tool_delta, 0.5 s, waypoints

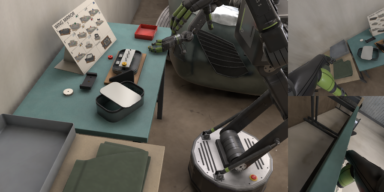R 60 955 1644, -93 17 32, -32 1 -95, 35, tips 15 22 124, 24 74 126, 6 71 125, -10 40 66, -22 39 59. L 154 438 873, 0 100 0, 100 0 9, 96, tips 15 12 123, 21 -106 124, 4 -106 125, -13 -107 122, -28 -104 102. Base. Camera 1791, 1 63 77, 100 -1 0

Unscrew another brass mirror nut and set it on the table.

R487501501500505499499t500500500i500498500m500500500r500500500l500500500 L500500500 B500500500
